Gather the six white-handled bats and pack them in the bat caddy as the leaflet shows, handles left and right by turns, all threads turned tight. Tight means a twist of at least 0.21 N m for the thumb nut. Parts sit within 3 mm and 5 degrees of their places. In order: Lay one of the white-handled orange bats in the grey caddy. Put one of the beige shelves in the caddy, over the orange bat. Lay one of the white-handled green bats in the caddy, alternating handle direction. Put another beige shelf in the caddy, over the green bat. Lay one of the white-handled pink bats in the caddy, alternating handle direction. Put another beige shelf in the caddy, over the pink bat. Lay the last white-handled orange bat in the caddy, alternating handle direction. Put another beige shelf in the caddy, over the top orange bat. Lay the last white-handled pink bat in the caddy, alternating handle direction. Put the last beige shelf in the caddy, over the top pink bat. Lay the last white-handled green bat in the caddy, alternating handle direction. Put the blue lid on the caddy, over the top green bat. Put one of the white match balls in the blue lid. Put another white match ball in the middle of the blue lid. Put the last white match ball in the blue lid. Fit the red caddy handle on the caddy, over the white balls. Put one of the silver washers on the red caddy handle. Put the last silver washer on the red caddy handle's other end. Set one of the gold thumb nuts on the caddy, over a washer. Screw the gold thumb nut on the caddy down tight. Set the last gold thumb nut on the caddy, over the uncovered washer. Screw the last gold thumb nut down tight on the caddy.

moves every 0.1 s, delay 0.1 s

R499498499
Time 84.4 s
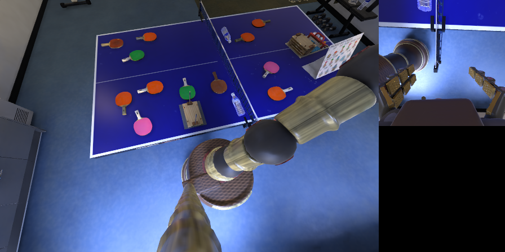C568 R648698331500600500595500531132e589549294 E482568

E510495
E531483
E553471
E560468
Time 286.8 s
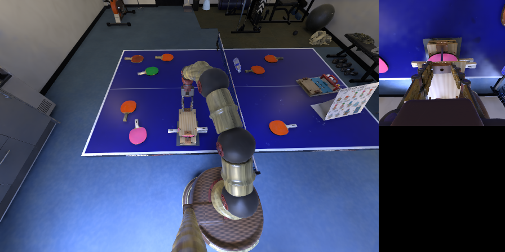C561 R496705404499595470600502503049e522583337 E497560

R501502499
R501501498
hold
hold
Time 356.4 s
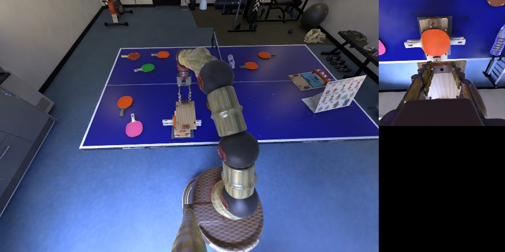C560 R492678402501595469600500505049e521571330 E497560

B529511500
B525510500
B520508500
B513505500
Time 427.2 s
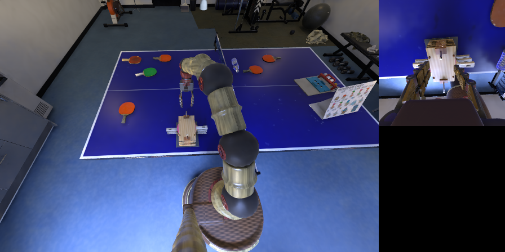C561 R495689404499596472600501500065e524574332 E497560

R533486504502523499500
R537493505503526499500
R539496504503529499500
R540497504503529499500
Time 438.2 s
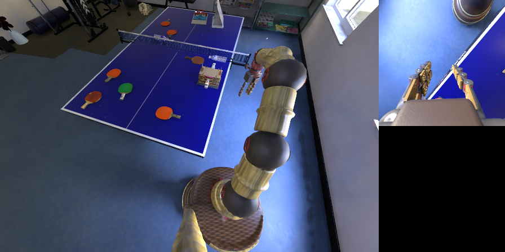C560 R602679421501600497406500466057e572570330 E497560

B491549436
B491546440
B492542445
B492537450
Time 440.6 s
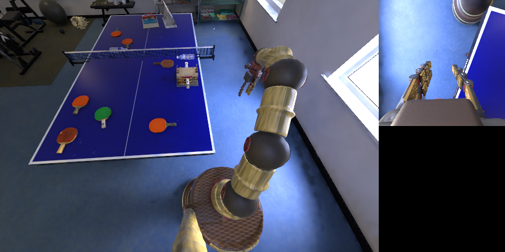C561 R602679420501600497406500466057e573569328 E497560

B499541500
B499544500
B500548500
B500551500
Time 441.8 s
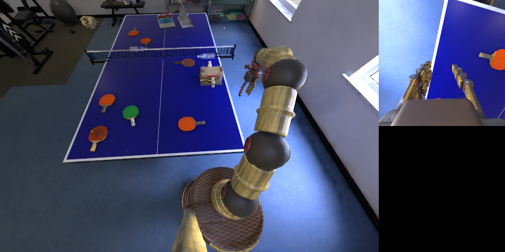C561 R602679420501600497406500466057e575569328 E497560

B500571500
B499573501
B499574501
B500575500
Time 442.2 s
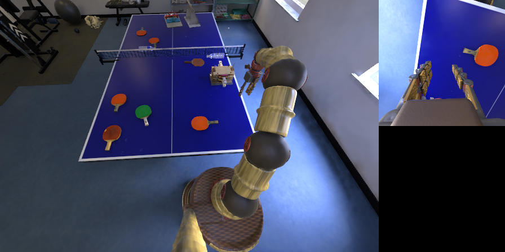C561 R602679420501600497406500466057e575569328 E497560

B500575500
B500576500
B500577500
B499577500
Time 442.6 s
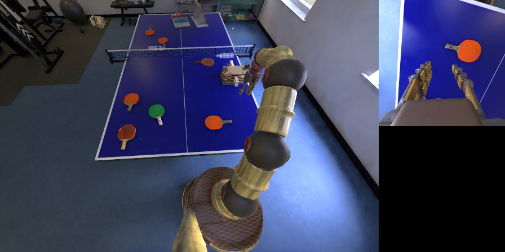C561 R602679420501600497406500466057e576569328 E497560

B499577500
B500576500
B500576501
B499575501
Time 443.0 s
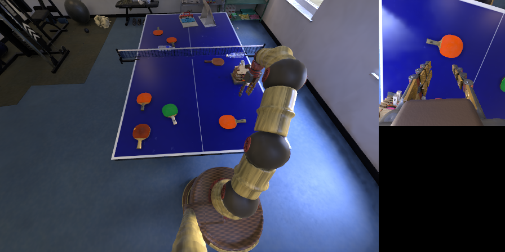C561 R602678420501600497406500466057e576569328 E497560

B499575500
B500574500
B500572500
B500570500
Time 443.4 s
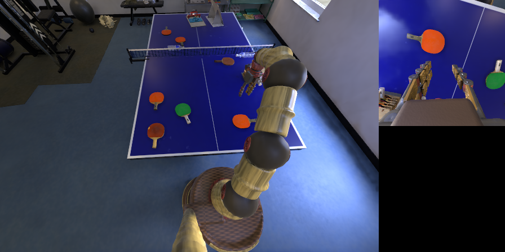C561 R602679420501600497406500466057e576569328 E497560

B500569500
B499568500
B499566500
B500563500
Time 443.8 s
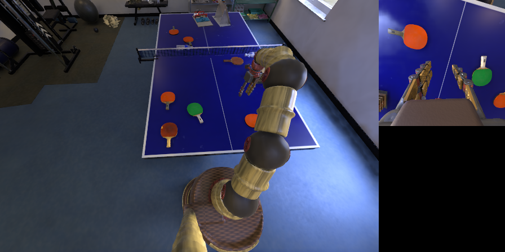C561 R602679420501600497406500466057e575569328 E497560

B500561500
B500558500
B500555500
B499553501
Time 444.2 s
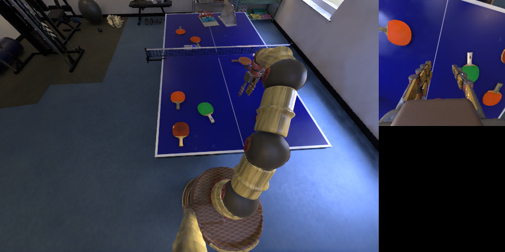C561 R602679420501600497406500466057e575569328 E497560

B499550500
B500547500
B500544500
B500540500
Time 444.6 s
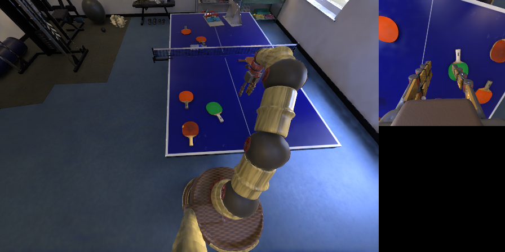C561 R602678420501600497406500466057e575569328 E497560

B500537500
B500533500
B500529500
B500526500
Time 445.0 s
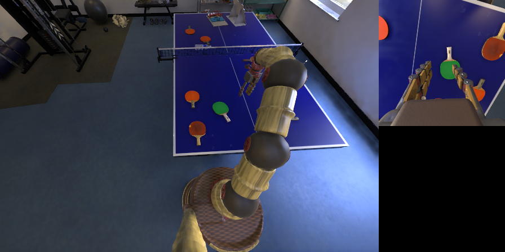C561 R602679420502600497406501466057e574569328 E497560

B500522500
B500518500
B500515500
B500511500
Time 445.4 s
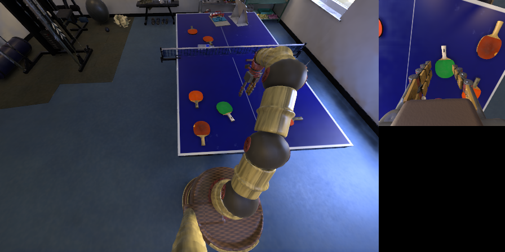C561 R602679420501600497406500466057e573569328 E497560

B500506500
hold
hold
hold
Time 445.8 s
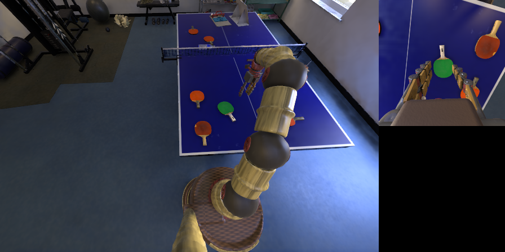C561 R602679420502600497406500466057e572569328 E497560

hold
hold
hold
R498504499
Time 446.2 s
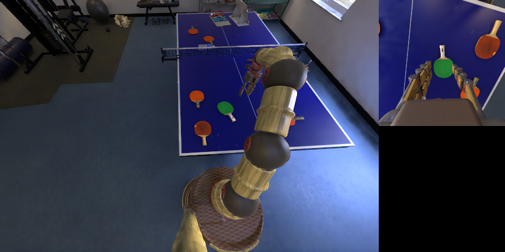C561 R602679420501600497406500466057e572569328 E497560

R498513499
R497526500500499500500
R497536501
R496545501500499500500
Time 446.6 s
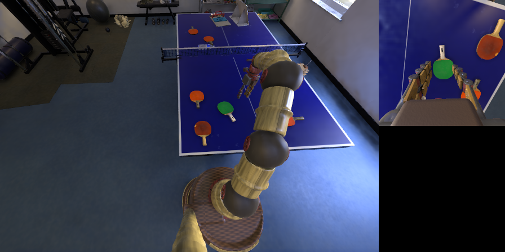C561 R602687421501600497406500465057e572572330 E497560

R496550500501499500500
R496551500501499500500
R497551499501499500500
R498552500
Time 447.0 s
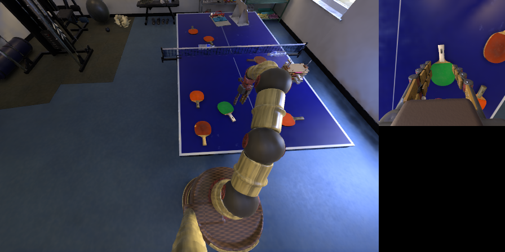C561 R600709421501600497407500464057e573583336 E497560

R498552499501499500500
R498552499
R498551499
R498547499501500499500
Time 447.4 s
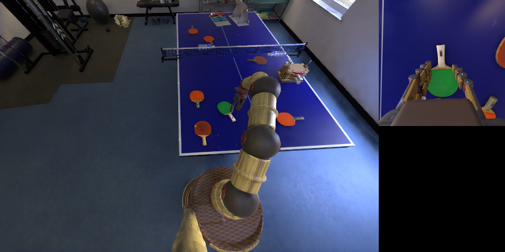C561 R600733421500600497407499463057e575597342 E497560

R499540499
R499528499
R499517499
R499506499
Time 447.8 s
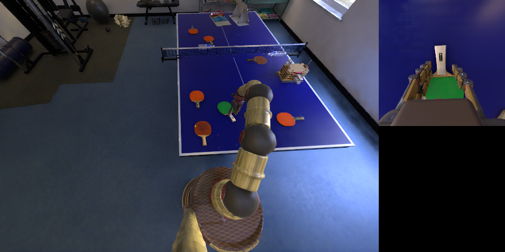C561 R600749421501600497407500463057e576609346 E497560

hold
hold
R499499499
R500500499
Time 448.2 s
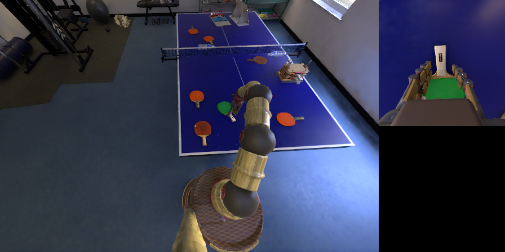C561 R600750421501600498407500463057e576611347 E497560

R500502499
R500503499
R500503499
R500503499
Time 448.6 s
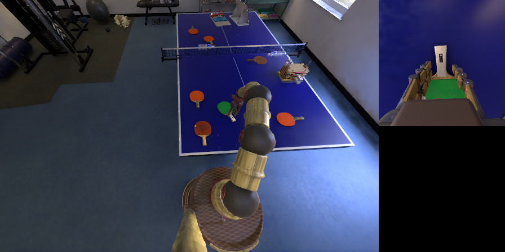C561 R600752421501600497407500463057e577612347 E497560

R500503499
R499504499
R499503499
R499504499
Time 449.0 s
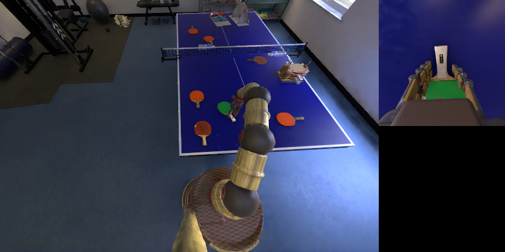C561 R600755421501600497407500463057e577614347 E497560

R499504499
R499504499
R499503499
R499503499
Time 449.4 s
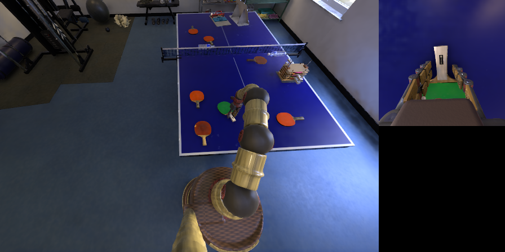C561 R600757421501600497407500463057e577616348 E497560

R499503498
R499503499
R499498499
hold
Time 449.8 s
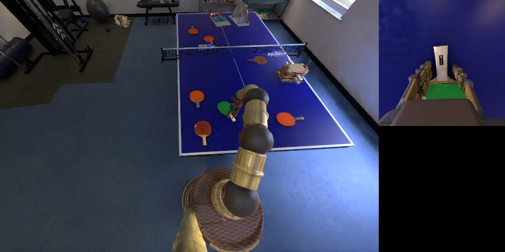C561 R600758422501600498407500463057e577617349 E497560

hold
R499498498
hold
hold
hold
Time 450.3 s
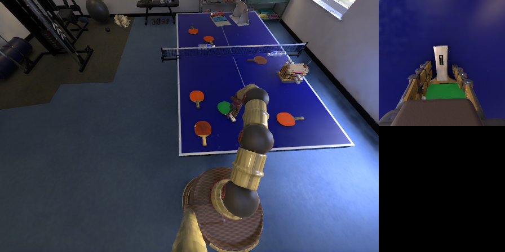C561 R600758421501600498407500463057e577617348 E497560

R499497499500500500460
R499497499500500500460
R499497499500500500460
hold
hold
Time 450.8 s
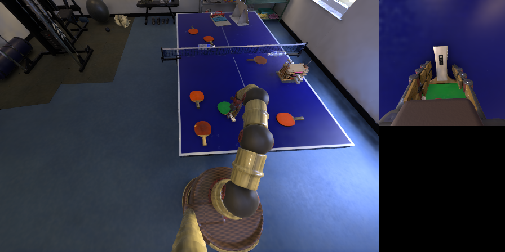C561 R600758421501600497407500463054e577617348 E497560

R500498499500500500460
R499498499500500500460
R499498499500500500465
hold
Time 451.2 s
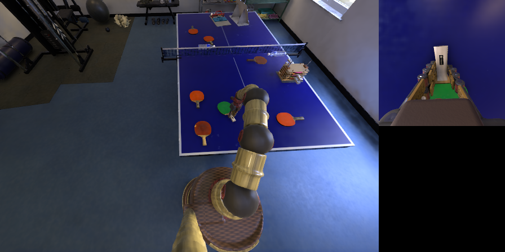C561 R600758421501600497407500463030e577617348 E497560

hold
hold
hold
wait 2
R499495499
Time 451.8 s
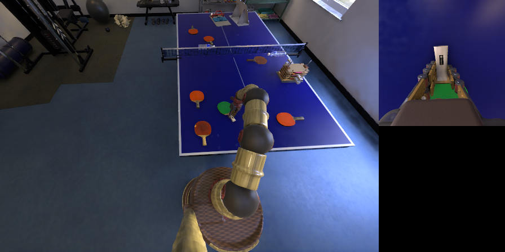C561 R600758422501600497407500463029e577617348 E497560

R499492498
R499488499
R499486499
R500482499
